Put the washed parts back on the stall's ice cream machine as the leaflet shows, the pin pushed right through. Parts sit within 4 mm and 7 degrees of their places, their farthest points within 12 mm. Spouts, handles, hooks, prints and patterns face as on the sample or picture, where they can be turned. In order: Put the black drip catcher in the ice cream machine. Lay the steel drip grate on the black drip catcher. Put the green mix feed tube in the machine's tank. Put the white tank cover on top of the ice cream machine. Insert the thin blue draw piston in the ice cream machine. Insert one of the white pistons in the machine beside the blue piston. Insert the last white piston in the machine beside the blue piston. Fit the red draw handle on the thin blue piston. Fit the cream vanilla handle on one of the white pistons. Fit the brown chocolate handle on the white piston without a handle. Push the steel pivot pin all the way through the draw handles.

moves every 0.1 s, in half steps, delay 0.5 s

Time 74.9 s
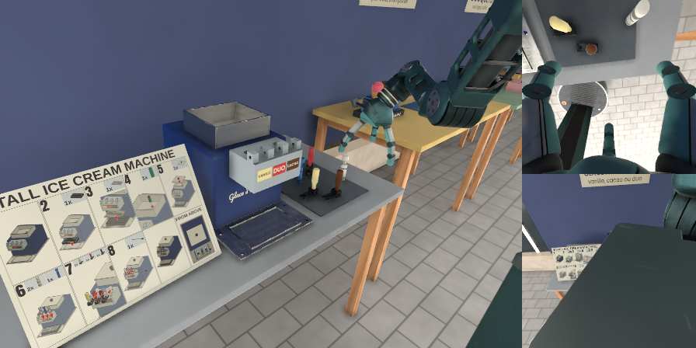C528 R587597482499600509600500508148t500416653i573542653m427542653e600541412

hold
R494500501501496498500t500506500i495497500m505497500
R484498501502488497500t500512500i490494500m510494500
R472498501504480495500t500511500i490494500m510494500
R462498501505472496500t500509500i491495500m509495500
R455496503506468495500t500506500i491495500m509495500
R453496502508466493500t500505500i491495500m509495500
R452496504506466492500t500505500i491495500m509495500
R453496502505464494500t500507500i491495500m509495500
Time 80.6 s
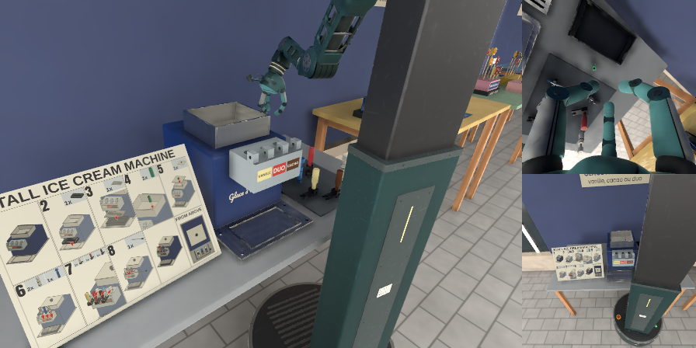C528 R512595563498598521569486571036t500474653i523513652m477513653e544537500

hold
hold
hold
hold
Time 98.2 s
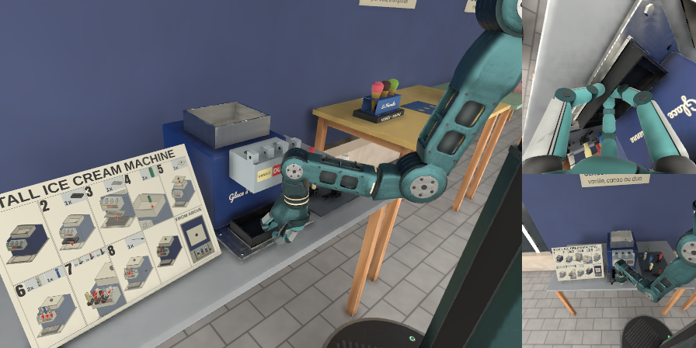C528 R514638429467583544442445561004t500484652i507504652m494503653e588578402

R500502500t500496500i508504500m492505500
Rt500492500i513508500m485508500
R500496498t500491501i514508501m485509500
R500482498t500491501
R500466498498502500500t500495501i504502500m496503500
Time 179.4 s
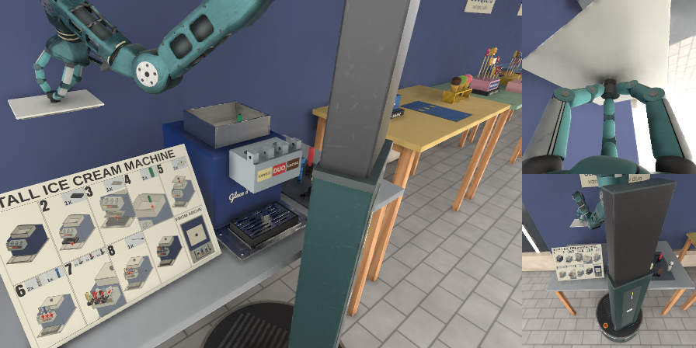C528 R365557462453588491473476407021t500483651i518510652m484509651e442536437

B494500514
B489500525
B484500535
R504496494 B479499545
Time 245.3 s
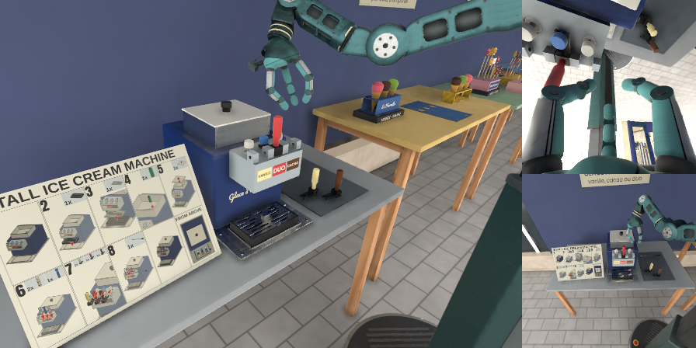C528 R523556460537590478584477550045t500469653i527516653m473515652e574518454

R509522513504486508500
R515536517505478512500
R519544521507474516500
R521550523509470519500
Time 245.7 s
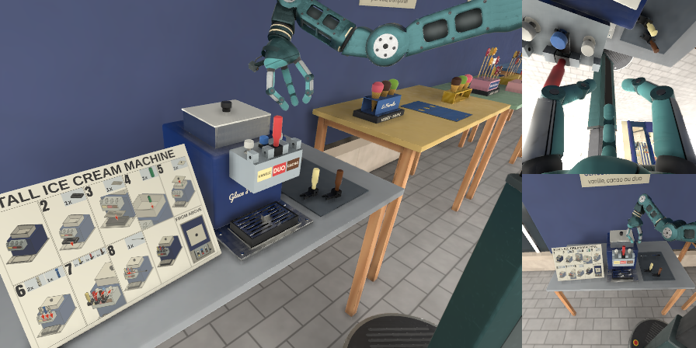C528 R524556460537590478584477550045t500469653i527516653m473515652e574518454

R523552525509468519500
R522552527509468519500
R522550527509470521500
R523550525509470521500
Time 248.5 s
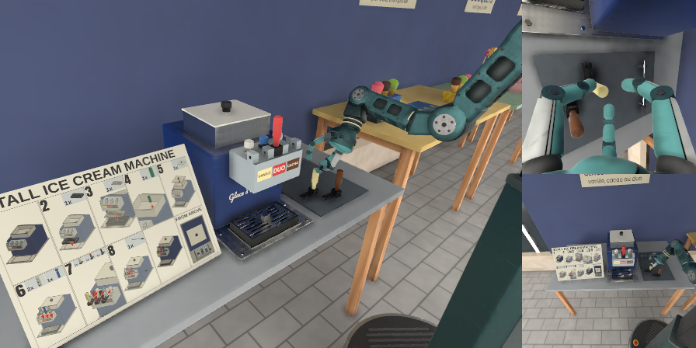C528 R552615490449584519491473596045t500469653i527516653m473515652e623560446

R500526500t500505500i495497500m504498500
R500518500t500505500i495497500m504498500
R500510500t500505500i495497500m504498500
Rt500505500i495497500m504498500
Rt500505500i495497499m504498500
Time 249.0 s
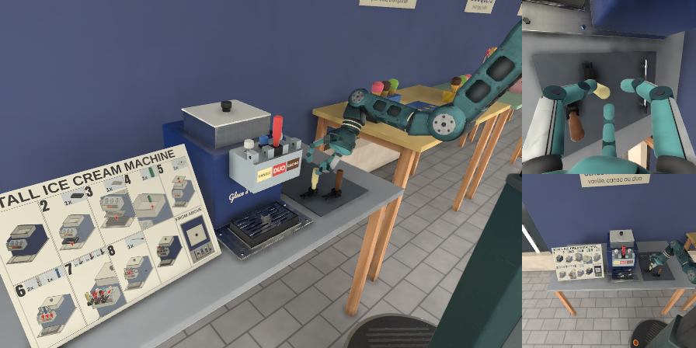C528 R551618490449584519491473596041t500472652i525514653m475515652e622560446

Rt500505500i495497499m504498500
Rt500505500i498499500m504498500
Rt500503498i496498498m503498498
Rt500508496i488493494m510494495
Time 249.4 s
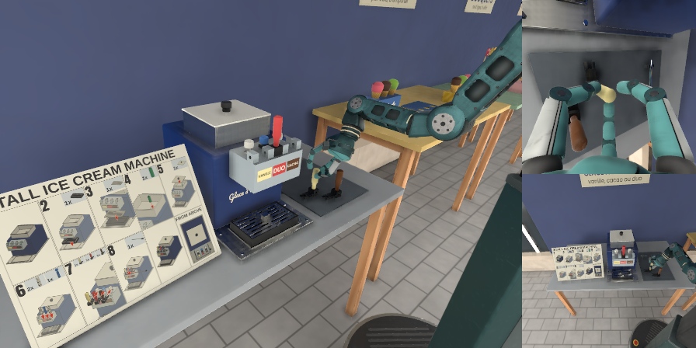C528 R551622490449584519491473596029t500478652i519511653m479512652e622560447

Rt500513493i482490490m516491491
Rt500511495i487492493m513493494
R500496500m512493494
R500492500
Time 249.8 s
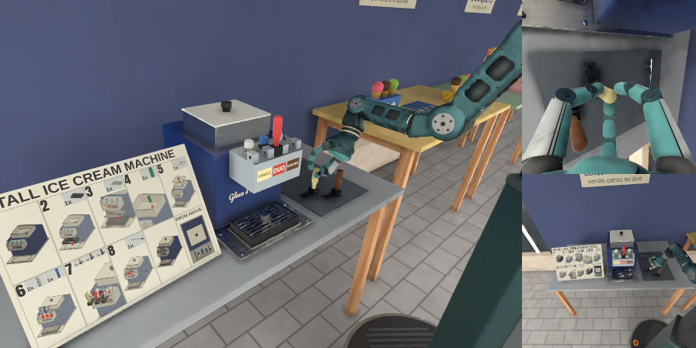C528 R552622490449584519491473596021t500482653i516509653m482510653e622560447

R500484500
R500478498
R500474500
R500474500
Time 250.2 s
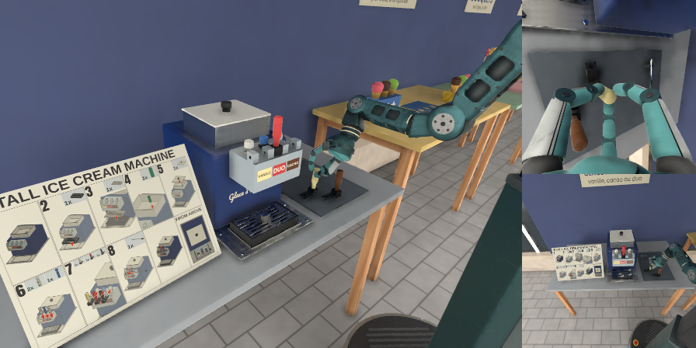C528 R552622490449584519491473596018t500483652i514508652m483510652e622560447

hold
R500494500t500511495m513492493
Rt500512494i486492492m515491492
Rt500514493i485491491m517490490
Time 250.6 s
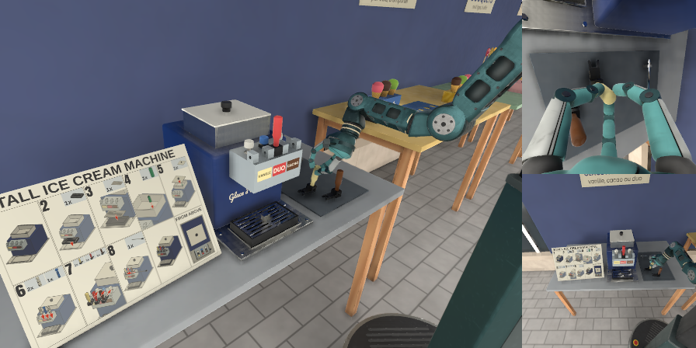C528 R552619490449584519491473596018t500483652i513508652m483510652e622560446

R500496498t500515493i484491491m517489490
R495478490500508500500m517489490
R489454477498518500500m517489490
R484426463498528500500
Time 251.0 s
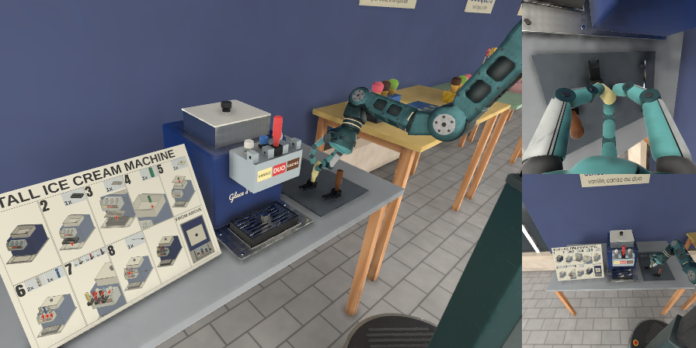C528 R552616490449584519491473596018t500483652i513508652m483510652e622560446

R481408453496534498500
R479400449494538498500
R477398451494540500500
R477398451496540500500m517489490
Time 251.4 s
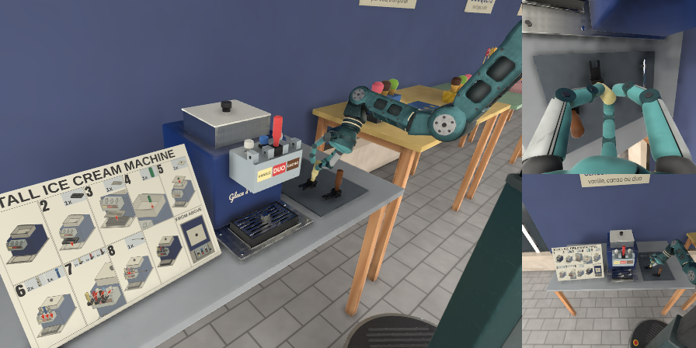C528 R551614490450584520493473596017t500484652i513507651m484510652e623560445

R475396452496540500500m517489490
R473398450494540502500m517488490
R469402452496540504500m517488490
R465406454496540504500m517488490
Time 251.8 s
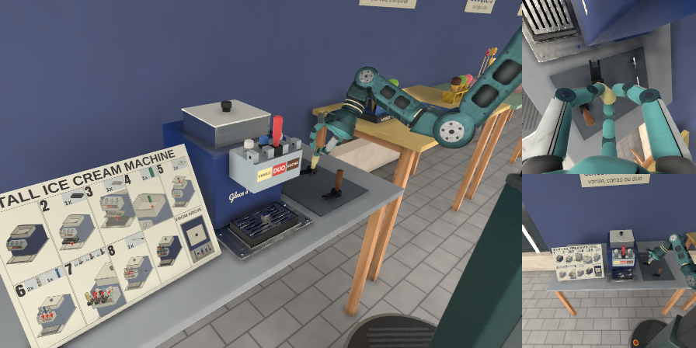C528 R548597481456585529515475596017t500484652i513507651m484510652e623562440

R459408454496540506500m517488490
R453412453498540508500m517488490
R447416449498540508500m517488489
R443416445496540508500m517488489
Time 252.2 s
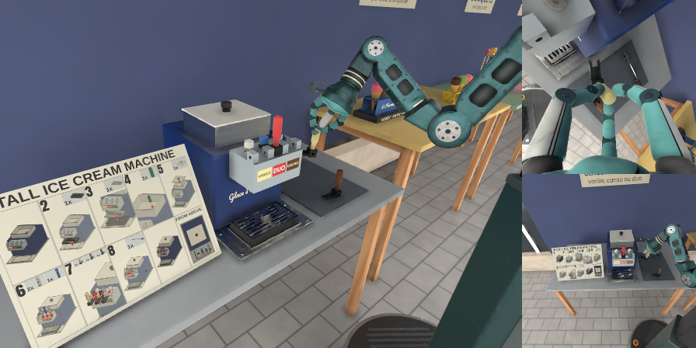C528 R543575471466586537541478588017t500484652i513507651m484510652e616560438

R441418440496538508500m517488489
R444424433496536506500m517488490
R444430427494536504500m517488490
R445448415490536497500m516488490
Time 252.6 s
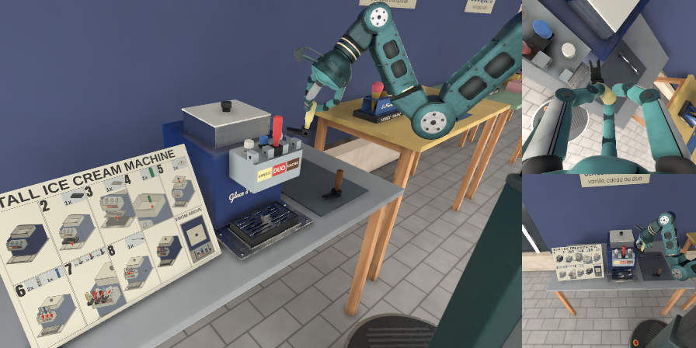C528 R534556462474586544565482573017t500484652i513507651m484510652e601554435

R447472407488534493500m516488490
R453514409489534489500t499510495i491495495m511491494
R461550420491534489500t499512494i489494494m513490492
R471580444495532488500t499513493i487493493m515488491
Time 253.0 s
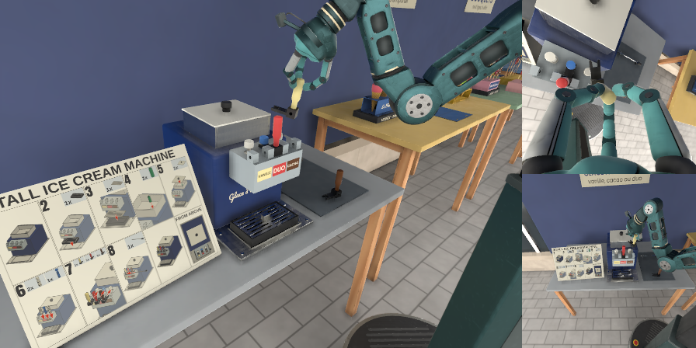C528 R523540449483586547584487553017t500484652i513507651m484509651e584542427

R478588471497528488500t499515492i485491491m516487489
R484576495498520492500m516487489
R490552505m516487490
R496526508m516487490
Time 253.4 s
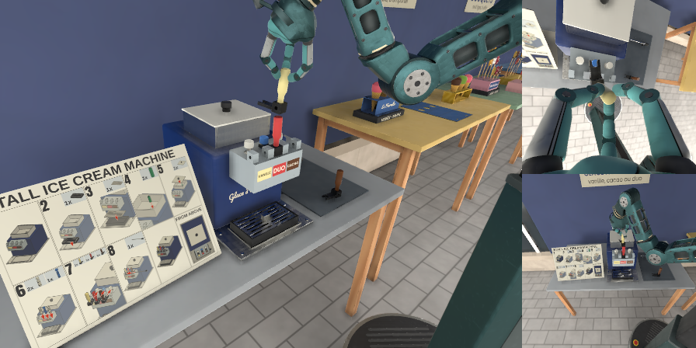C528 R512534431499590543594486531017t500483652i513507651m484509651e573529415

Rt499510495i491495496m511490494
Rm511490494
Rm511490493
R500502500t499511495m511490493
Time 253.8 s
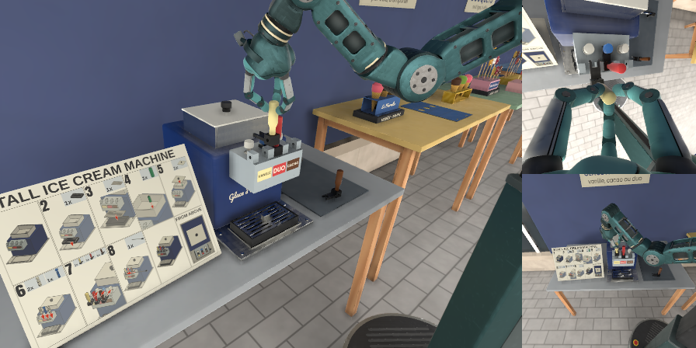C528 R507550423515591539597479512017t500484652i513507651m484509651e573527411

R500512502498500502500t499511495m511490493
R500522502496498502500t499511495m511490493
R500530504t499511495m511490493
R498530504t499511495m511490493
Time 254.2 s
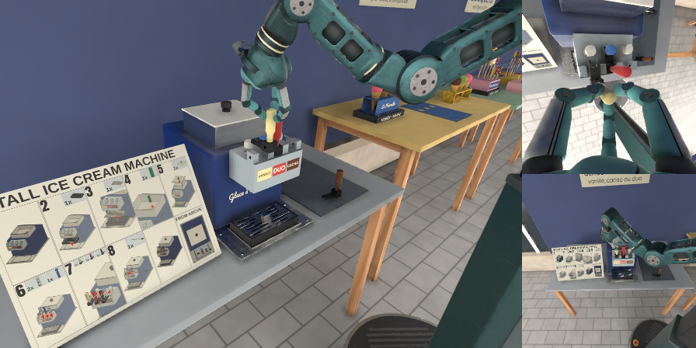C528 R507553424515591539597479511018t500483652i513508652m483510652e573528411

R491524510t499511495m511490493
R487512513t499511495m511490493
R485504517t499511495m511490493
R485502519t499511495m511489493
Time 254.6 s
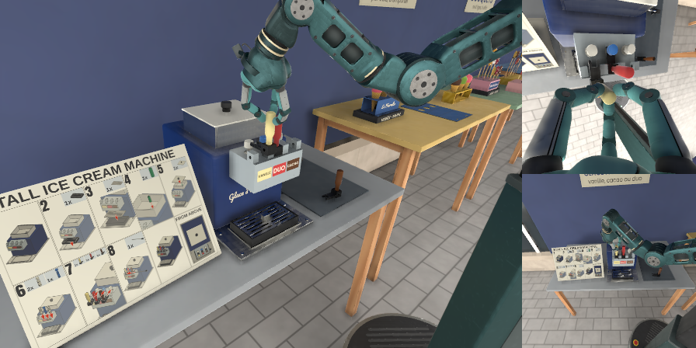C528 R507556424514591538597480512018t500483652i513508652m483510652e574529412

R487502517t499511495m511489493
R489500515t499511495m511489493
R494500508t499511495m511489493
Rt499511495m511489493
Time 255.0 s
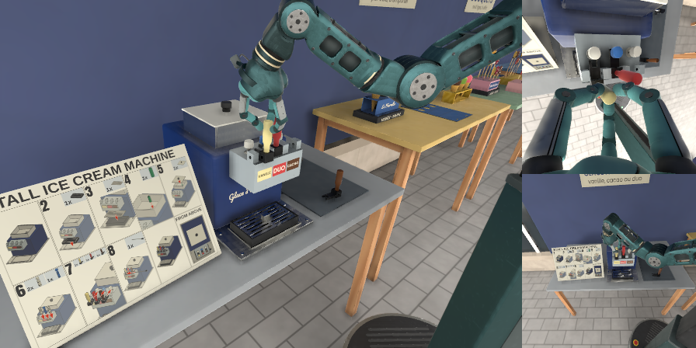C528 R505560426514591538597480512018t500483652i513508652m483510651e575530413

Rm511489493
Rm511489493
Rm511489493
R500500500m511489493
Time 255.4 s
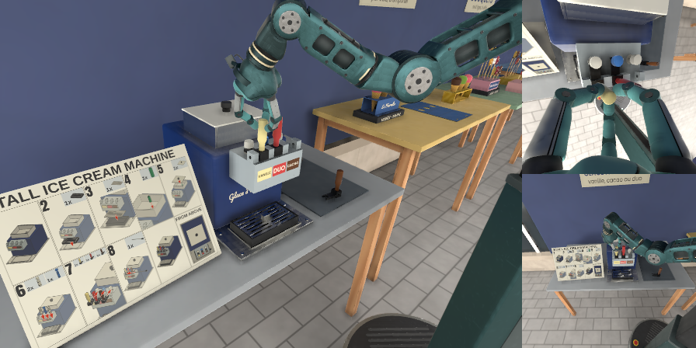C528 R502561429514592538597480512018t500483652i513508652m483510651e573528415

Rt500506498i496497498m506494497
R498500502t500500501i499500500m501500500
Rt500499500i501500500m499500500
Rt500499499i501501500m499501500
R500496500t500498499i502501500m498501500
R500490500t500498499i502501499
